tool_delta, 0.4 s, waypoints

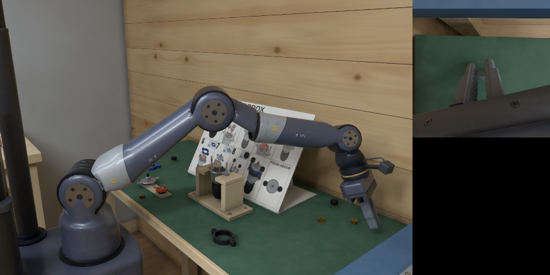R 417 457 808, 35 91 -24, -57 0 -82, 13. Base. Camera 492, 0 28 96, 100 1 0

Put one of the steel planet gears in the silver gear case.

R407527379493500514487 B500500500
